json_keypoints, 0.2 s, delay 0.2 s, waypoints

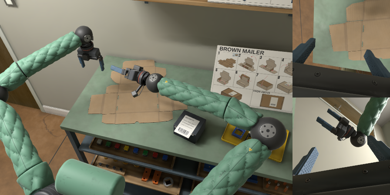R 685 136 1263, 32 95 -7, -69 28 67, 110. L 774 358 1163, 0 0 -100, 0 -100 0, 110. Base. Camera -196 -347 2100, 64 26 -73, 31 -95 -7
{"right": {"points": [647.0, 22.6, 1271.9, 729.8, 118.0, 1220.2, 640.0, 154.4, 1306.8]}, "left": {"points": [774.4, 358.5, 1282.5, 774.1, 293.4, 1162.6, 774.1, 423.4, 1162.5]}, "base": [0.0, 0.0, 0.000]}

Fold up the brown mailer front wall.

{"right": {"points": [682.6, 31.4, 1254.6, 749.0, 105.6, 1161.3, 785.2, 115.8, 1285.7]}, "left": {"points": [773.5, 358.2, 1283.4, 773.3, 293.2, 1163.4, 773.3, 423.2, 1163.3]}, "base": [-0.6, 0.3, 0.000]}
